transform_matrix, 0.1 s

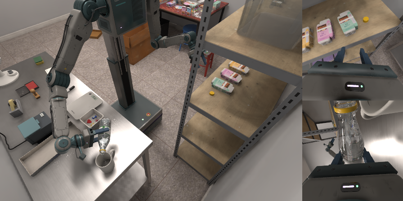R 465 -547 963, 25 90 -36, -14 -33 -93, 56. L 572 238 1029, 71 -16 -68, -39 -90 -20, 46. Camera 957 -681 1740, -46 46 -76, 73 68 -3
right matrix: 0.958 -0.139 0.253 0.465 -0.285 -0.330 0.900 -0.547 -0.041 -0.934 -0.355 0.963; gripper: 0.056
left matrix: 0.584 -0.387 0.713 0.572 -0.406 -0.900 -0.157 0.238 0.703 -0.198 -0.683 1.029; gripper: 0.046

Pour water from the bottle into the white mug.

right matrix: 0.956 -0.161 0.245 0.465 -0.284 -0.309 0.908 -0.547 -0.070 -0.938 -0.341 0.966; gripper: 0.052
left matrix: 0.584 -0.387 0.714 0.572 -0.406 -0.900 -0.157 0.238 0.703 -0.198 -0.683 1.029
